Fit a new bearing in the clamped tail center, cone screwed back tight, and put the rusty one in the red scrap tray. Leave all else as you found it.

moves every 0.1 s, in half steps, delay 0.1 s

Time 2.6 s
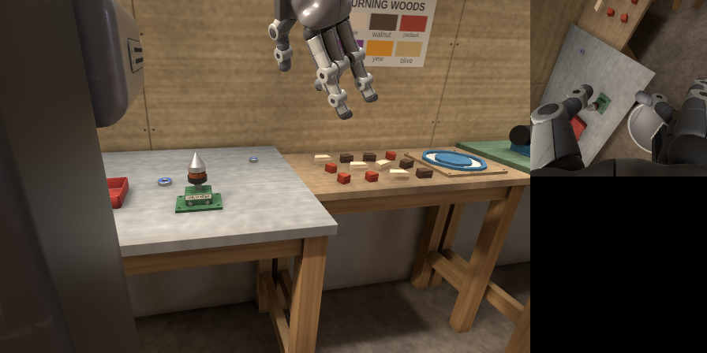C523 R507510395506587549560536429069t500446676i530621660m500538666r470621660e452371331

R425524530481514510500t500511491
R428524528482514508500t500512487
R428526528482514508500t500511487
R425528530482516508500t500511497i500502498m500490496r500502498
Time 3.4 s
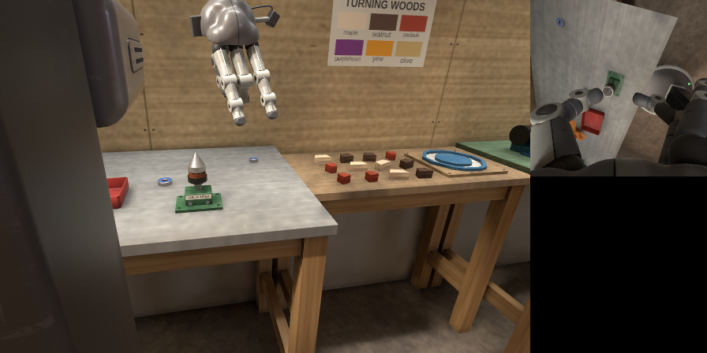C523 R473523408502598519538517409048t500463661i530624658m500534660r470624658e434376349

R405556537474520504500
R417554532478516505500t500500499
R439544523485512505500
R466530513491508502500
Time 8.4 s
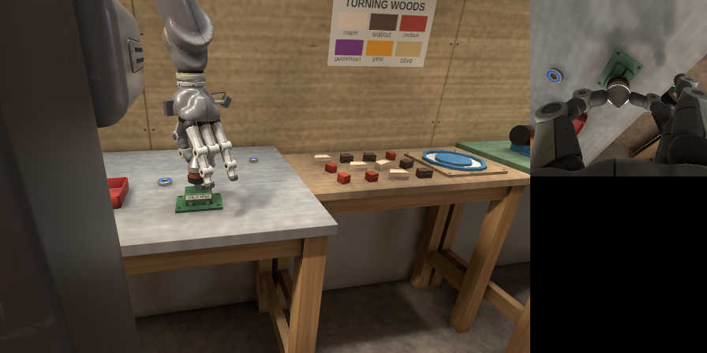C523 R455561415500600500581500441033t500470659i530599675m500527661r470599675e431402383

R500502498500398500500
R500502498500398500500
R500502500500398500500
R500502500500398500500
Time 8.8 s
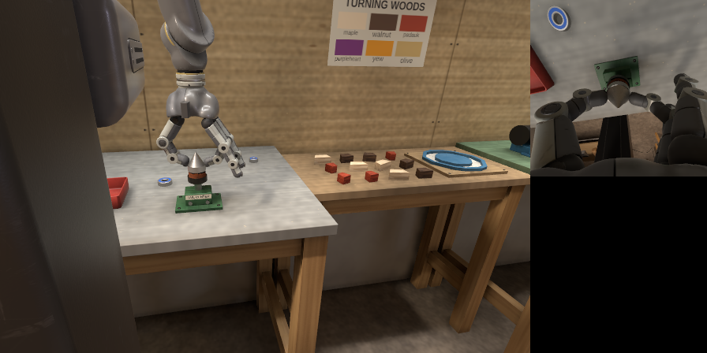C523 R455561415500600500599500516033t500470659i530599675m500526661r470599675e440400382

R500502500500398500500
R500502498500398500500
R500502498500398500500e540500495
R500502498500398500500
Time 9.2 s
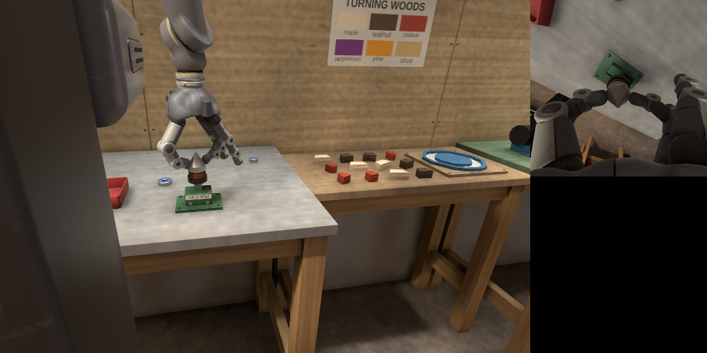C523 R454561415500600500558500581033t500470659i530599675m500526661r470599675e448399381

R500502498500398500500
R500502498500398500500
R500502500500398500500
R500502500500398500500
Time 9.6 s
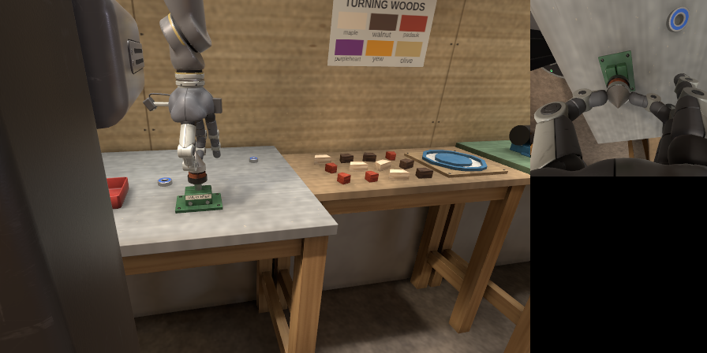C523 R454561415500600500484500599033t500470659i530599675m500526661r470599675e455400380

R502502499500398500500
R502502499500398502500
R502502500500398502500
R502502500500398500500
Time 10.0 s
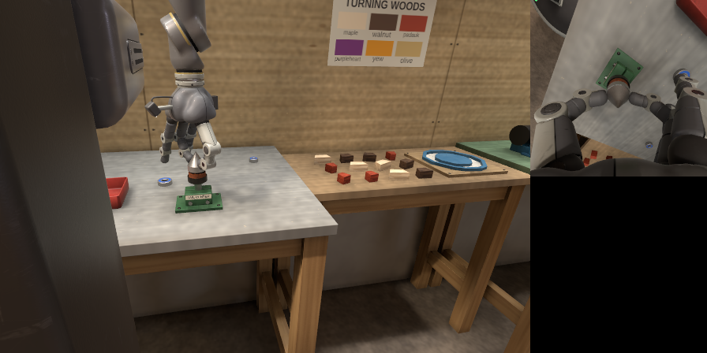C523 R454561415500600500418500558033t500470659i530599675m500526661r470599675e463400378

R500502500500398500500
R500502500500398502500
R502502500500400502500
R502502500500400500500
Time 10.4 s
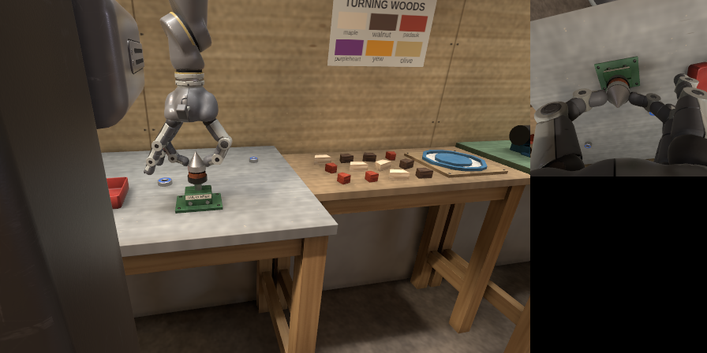C523 R454561415500600500401500484033t500470659i530599675m500526661r470599675e471402377

R500502500500398500500
R502502500500422502500
R502502500500464502500
R500502500500492500500
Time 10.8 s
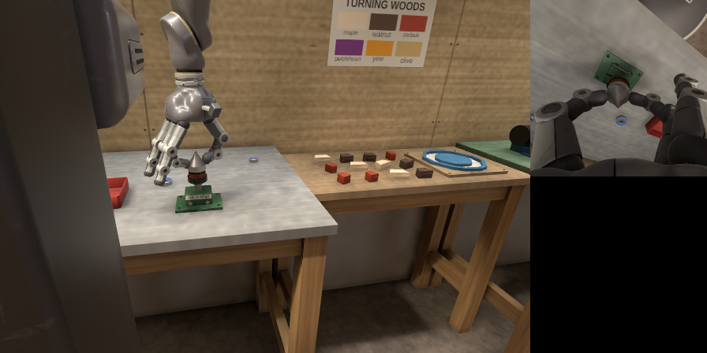C523 R454561415500600500425500434033t500470659i530599675m500526661r470599675e476404375

hold
hold
R500502502500504502500t500513494m500479490
R500502502500508502500t500499500m500499500
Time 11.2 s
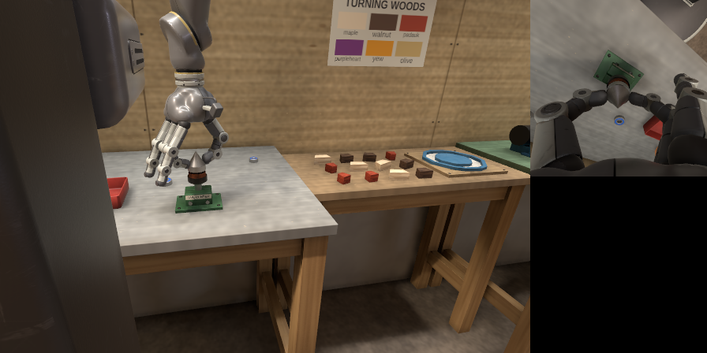C523 R454561415500600500425500434033t500470659i530599675m500526661r470599675e476404375

R500504502500514500500t500498500m500501500
R500504502498520500500t500497500m500503500
R500502502498538500500t500495500m500504500
R502500500500558500500t500495500i500507496m500507500r500507496
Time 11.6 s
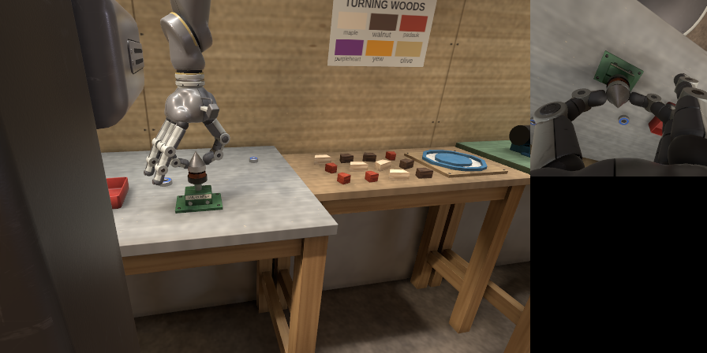C523 R454561415500600500414500449037t500468659i530599675m500529661r470599675e475404376

R500500498500580500500t500497499i500514491m500504499r500514491
R500500498500596500500t500499499i500514491r500514491
R500500502500602498500i500514490r500514490
R500500500500604500500i500513490r500513490
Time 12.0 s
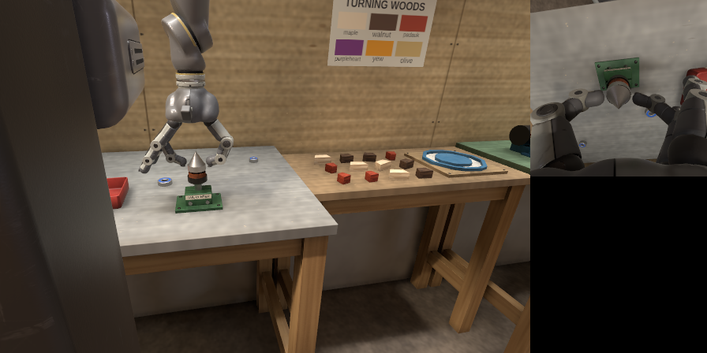C523 R454561415500600500401500516044t500465658i530614666m500532660r470614666e467401378

R500500500500604500500i500510492r500510492
R500498500500604500500
R500498502500602500500i500503497r500503497
R500500500498604500500
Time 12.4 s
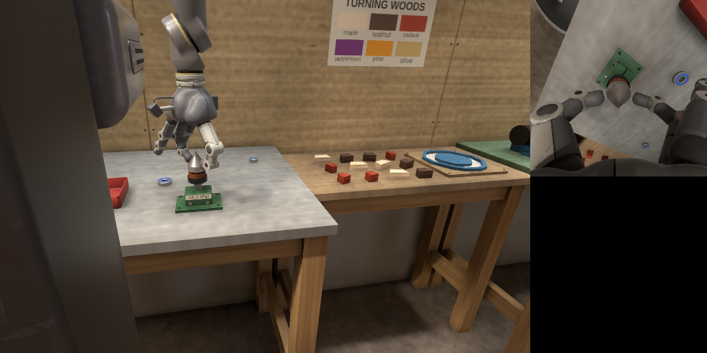C523 R454561415500600500444500583044t500465658i530624658m500532660r470624658e459400379

R500500500500604500500e472498506
R500500500500602500500
R500500498500602500500
R500500498500602500500
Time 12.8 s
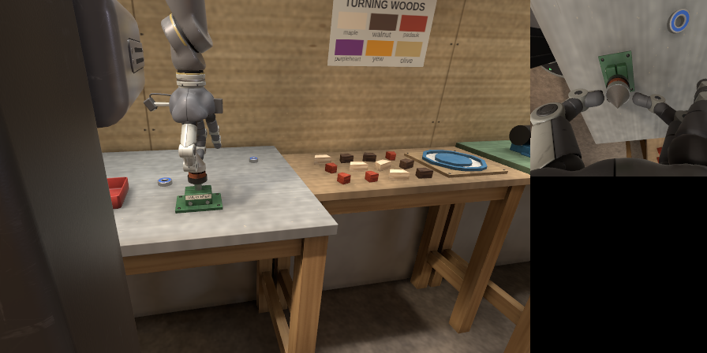C523 R455561415500600500521500598044t500465658i530625657m500532660r470625657e453400380

R500500498500602500500
R500500500500602500500
R500500500500604500500
R500500500499604498500
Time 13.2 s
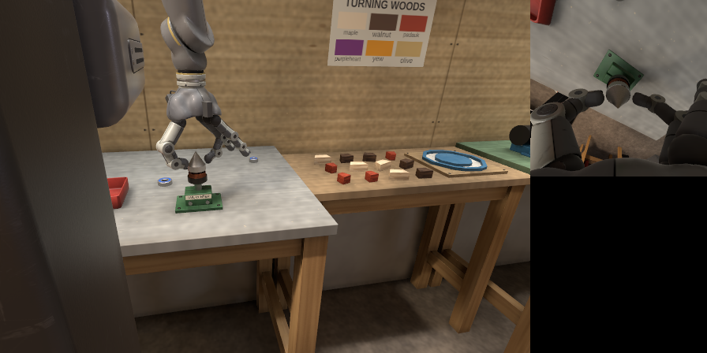C523 R455561415500600500579500561044t500465658i530625657m500532660r470625657e447399381

R500500498499602498500
R500500500500602500500
R500500498500602500500
R500500500500602500500
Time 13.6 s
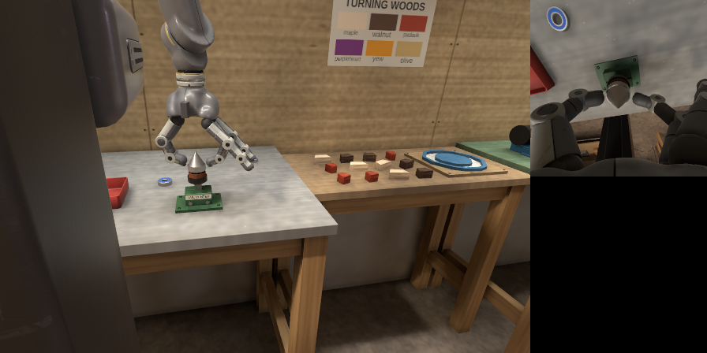C523 R455561415500600500597500475044t500465658i530625657m500532660r470625657e436401382

R498500500500602498500e462508504
R498500500500602498500
R500500500500604500500
R500500500500604500500
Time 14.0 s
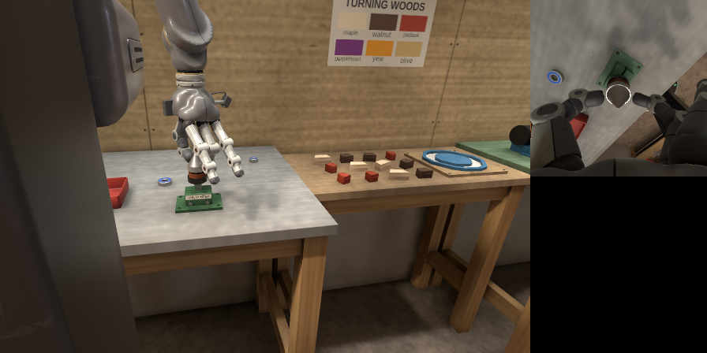C523 R455561415500600500549500413044t500465658i530625657m500532660r470625657e427403383

R500500500500602498500
R498500500500594498500
R500500500500558500500
hold
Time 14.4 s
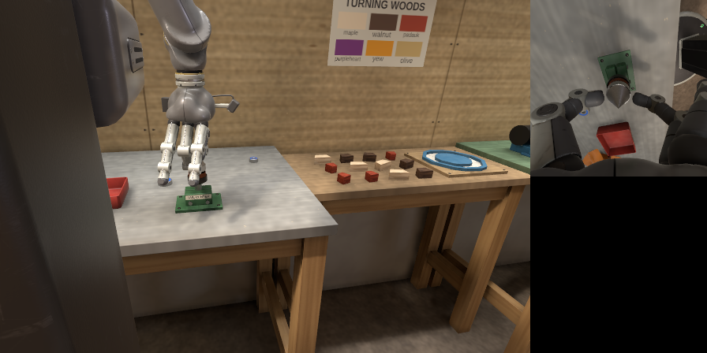C523 R454561415500600500485500401044t500465658i530625657m500532660r470625657e416406383

hold
R500500500
Rt500506500m500496500
R500500500500496500500t500514500m500488500
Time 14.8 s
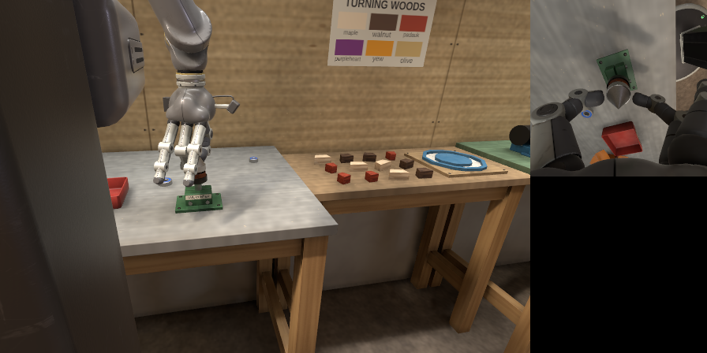C523 R454561415500600500485500401042t500466658i530625657m500532660r470625657e417406383

R500500500500492500500m500488500
R500500500500488500500t500500499m500499499
R499502498500482500500t500504496i500496504m500490494r500496504
R500504498500464500500t500509494i500493506m500482490r500493506
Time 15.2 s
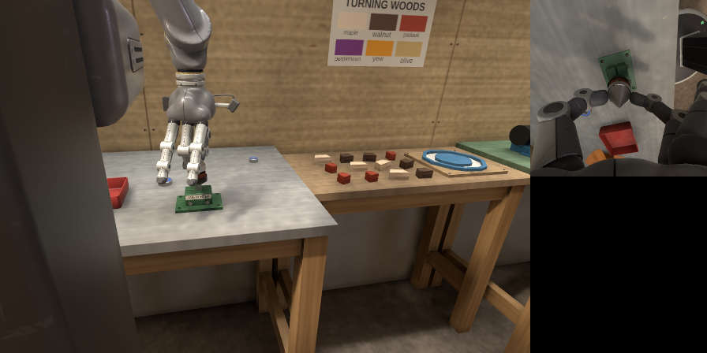C523 R454561415500600500494500400033t500471658i530624657m500527660r470624657e418406383

R500500498500442500500t500513493i500493506m500479489r500493506
R502500499500420500500i500492506r500492506
R502500500498404500500t500515493i500492506m500477489r500492506
R502500500498398500500i500492506r500492506
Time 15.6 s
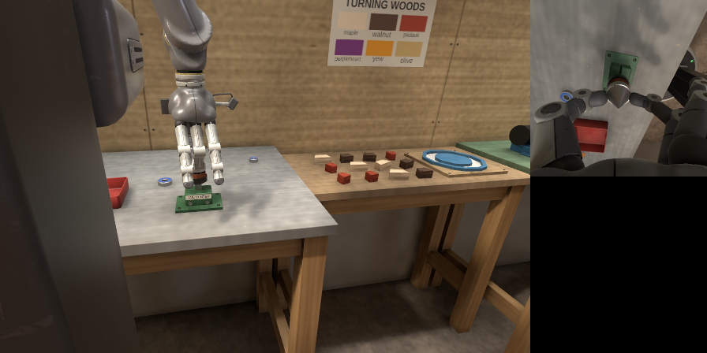C523 R454561415500600500550500414033t500471658i530615665m500527660r470615665e425403383

R502500500500396500500i500492505r500492505
R502500500500396502500i500492505r500492505e557488495
R502500500500396500500i500492505r500492505
R502500500500396500500i500492505r500492505
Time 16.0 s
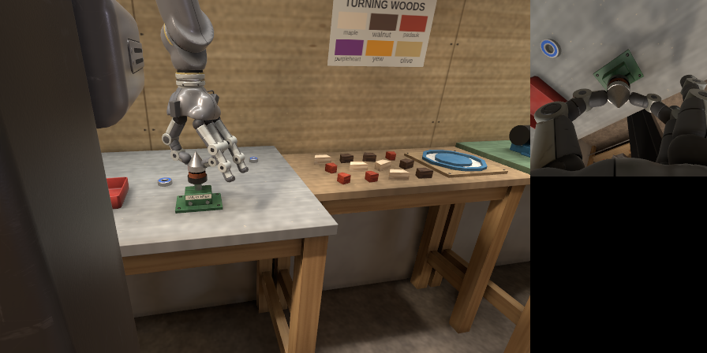C523 R454561415500600500597500477033t500471658i530605671m500527660r470605671e436400382

R502500500500398500500
R502502500500398500500
R502502500500396500500
R502500500500396500500
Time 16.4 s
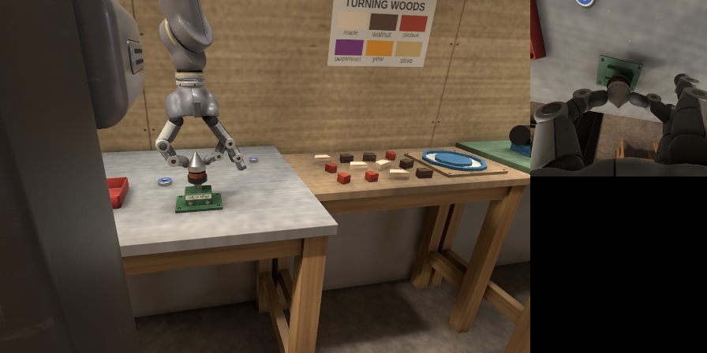C523 R455561415500600500584500555033t500471658i530600675m500527660r470600675e444399381

R500500502500398502500
R500502502500398502500
R500502500500396500500
R500502500500396500500
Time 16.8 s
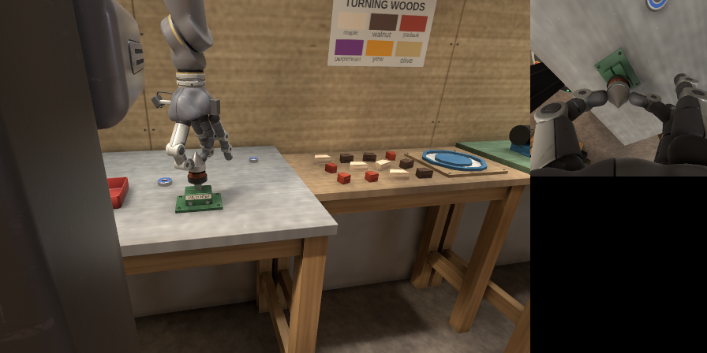C523 R454561415500600500519500598033t500471658i530599675m500527660r470599675e452399380

R500502500500396500500
R500502500500398500500
R500502500500398500500
R500502500500396500500
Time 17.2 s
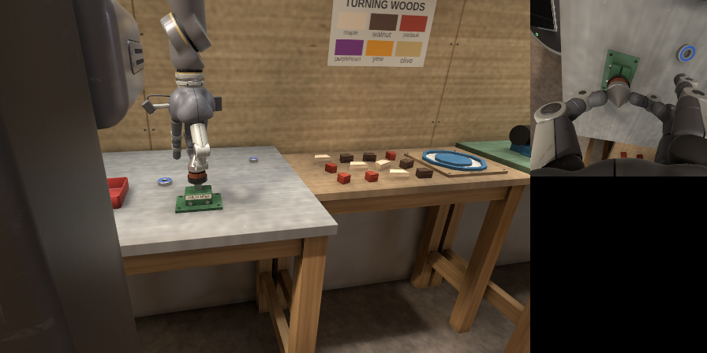C523 R454561415500600500442500581033t500471658i530599675m500527660r470599675e459400379

R500502500500396500500
R500502500500398502500
R500502500498398501500
R500502500500396500500
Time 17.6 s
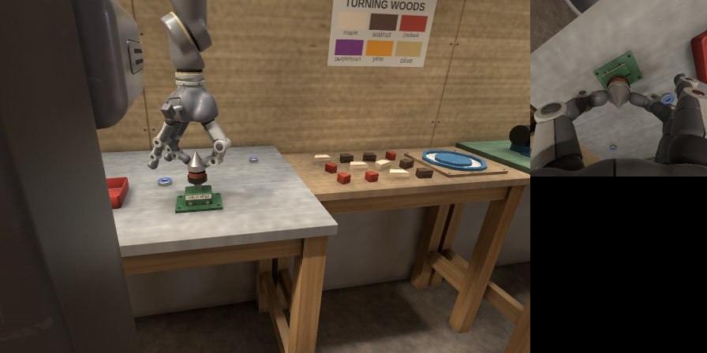C523 R454561415500600500401500515033t500471658i530599675m500527660r470599675e468401377

R500502500500396500500
R500502500500396500500
R500500500500404500500
R500500500500442500500
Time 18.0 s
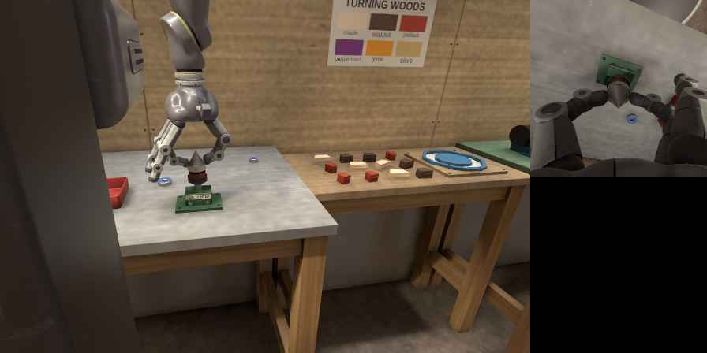C523 R454561415500600500420500440033t500471658i530599675m500527660r470599675e475403376

hold
hold
hold
R500502500500504500500t500508497m500488495
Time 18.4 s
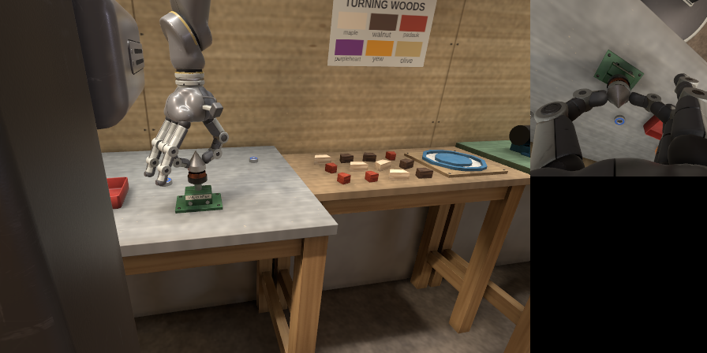C523 R454561415500600500425500434033t500471658i530599675m500527660r470599675e476404375

R500502500500508500500t500499500m500499500
R500502500500512500500t500498500m500501500
R500502500500518500500t500497500m500503500
R500500500500538500500t500496500m500505500
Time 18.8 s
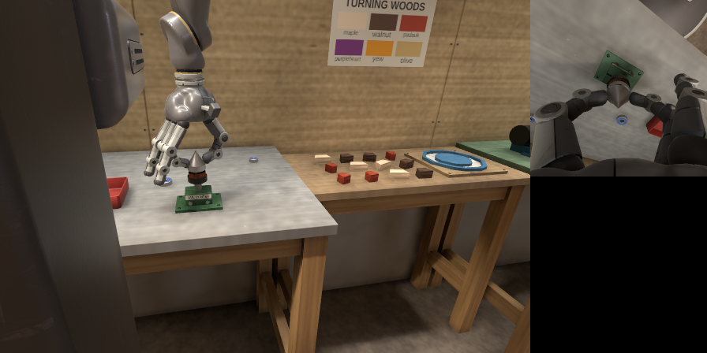C523 R454561415500600500419500441035t500469658i530599675m500528660r470599675e475403376

R500500500500558500500t500495500i500507496m500505500r500507496
R500500500500580500500t500497500i500514491r500514491e482496506
R500500500500596500500i500515491r500515491
R500500500500602500500i500514490r500514490
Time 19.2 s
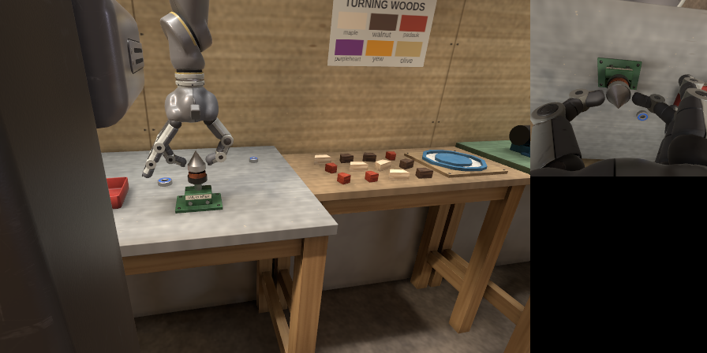C523 R454561415500600500400500496043t500466658i530611668m500532660r470611668e470402377

R498500500500604500500i500512490r500512490
R500500500500604500500i500509492r500509492
R502500500500604500500i500506495r500506495
R502498500500604500500i500504497r500504497
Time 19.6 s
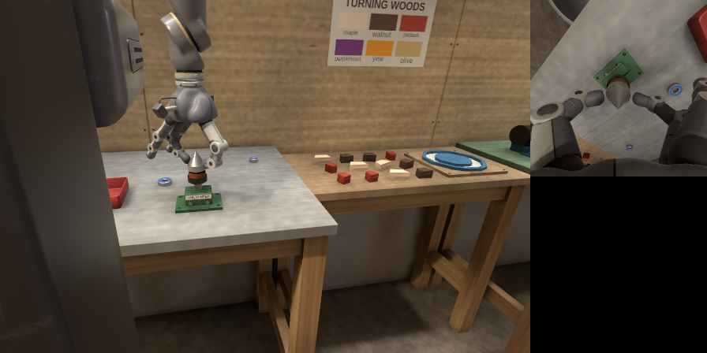C523 R454561415500600500428500570044t500465658i530623658m500532660r470623658e462400379

R500500500500604500500
R498500500500602500500
R500500500500602500500
R500500500500602500500
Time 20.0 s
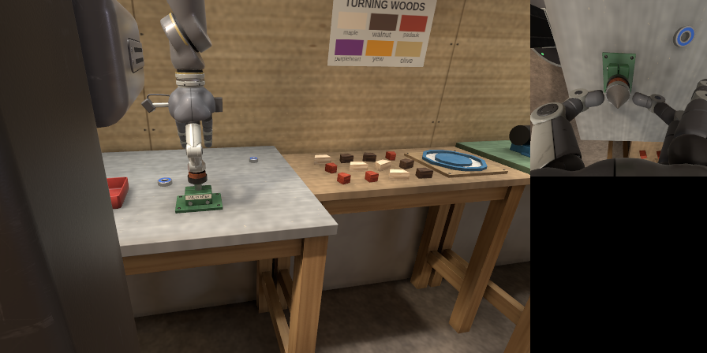C523 R454561415500600500490500600044t500465658i530625657m500532660r470625657e456400379

R500500500500602500500
R500500498500604500500
R500500498500604500500
R500500498500602500500
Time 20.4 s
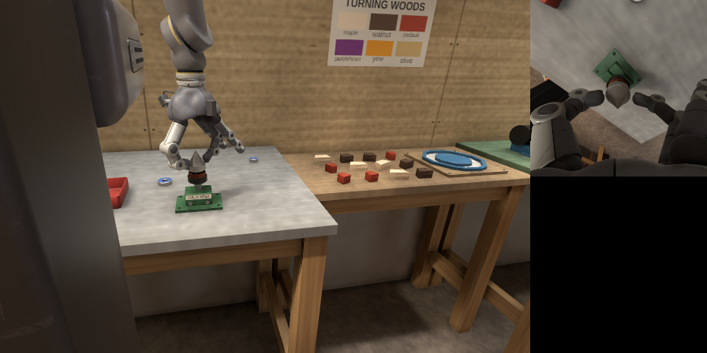C523 R455561415500600500573500568044t500465658i530625657m500532660r470625657e447399381

R500500500500602500500
R500500500500602500500
R500500500500602500500
R500500498500602498500
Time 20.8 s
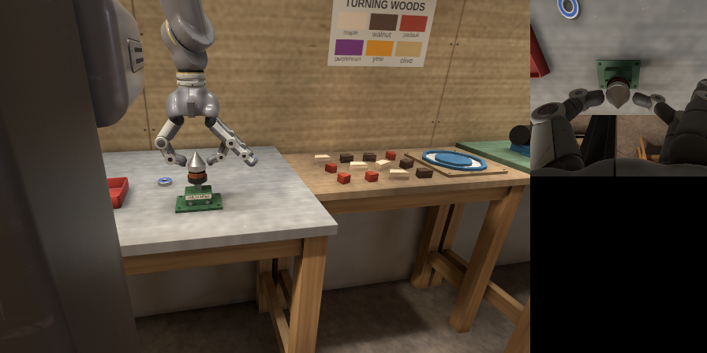C523 R455561415499600500600501495044t500465658i530625657m500532660r470625657e439400382

R500500498499602498500
R498500500500602500500
R498500501500604500500
R500500500500602500500e456512504
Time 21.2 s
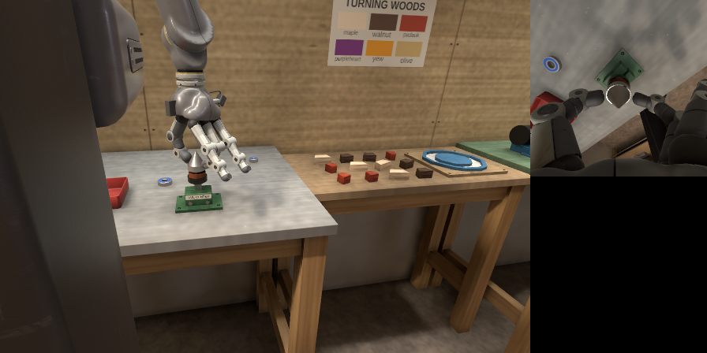C523 R455561415500600500565500424044t500465658i530625657m500532660r470625657e429402383

R500500500500602498500
R500500498500602498500
R498500500500596500500
R498500501500558500500
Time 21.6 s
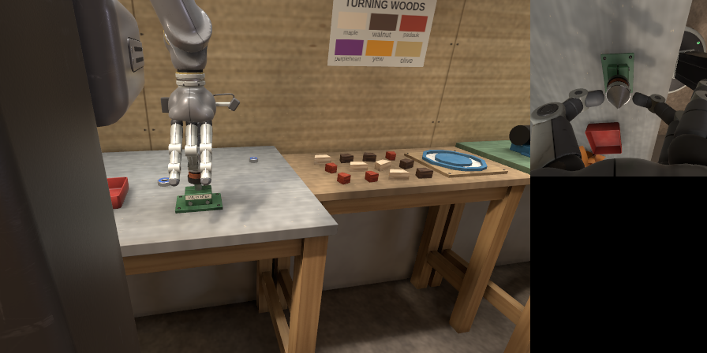C523 R454561415500600500493500400044t500465658i530625657m500532660r470625657e417406383

R500500500500518500500
hold
R502500500
Rt500506500m500496500
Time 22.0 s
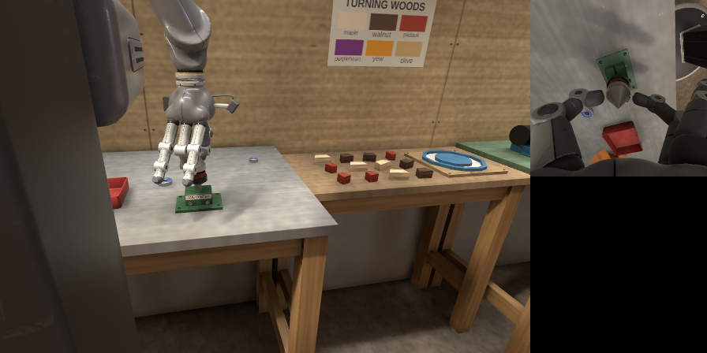C523 R454561415500600500485500401044t500465658i530625657m500532660r470625657e416406383

R500500500500496500500t500514500m500488500
R500500500500492500500m500488500
R500498500500488500500t500500499m500498499
R500502498500480500500t500504496i500497502m500490494r500497502
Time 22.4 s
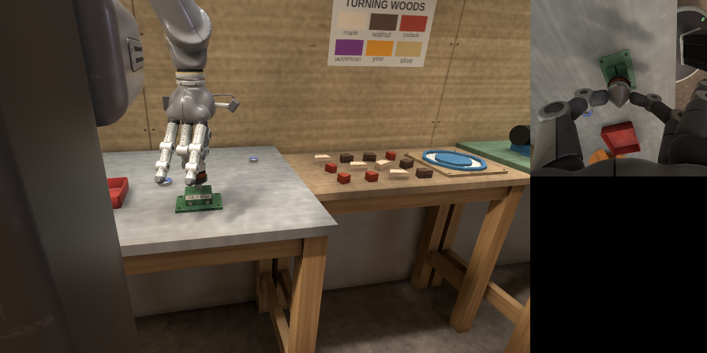C523 R454560415500600500490500401032t500472660i530625657m500527661r470625657e417406383

R500502498500462500500t500510493i500494506m500482490r500494506e525492500
R500500500500444500500t500513493i500493506m500479489r500493506
R500500500500422500500i500492506r500492506
R500500500500404500500t500515493i500492506m500477489r500492506
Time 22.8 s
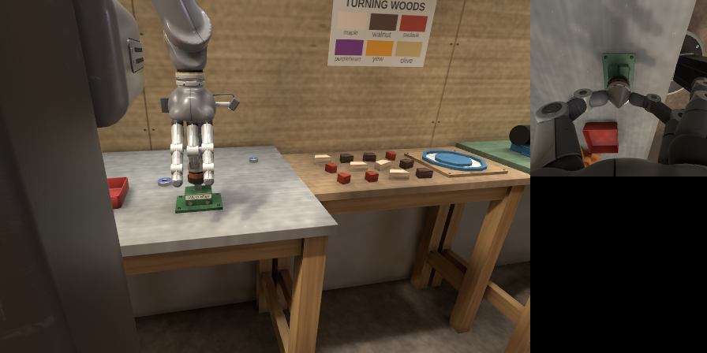C523 R454561415500600500532500405031t500472658i530618663m500526660r470618663e423403383

R502500500500396500500i500492506r500492506
R502500500500396500500i500492505r500492505e554486496
R502500500500396500500t500515492i500492505r500492505
R502500500500396500500i500492505r500492505
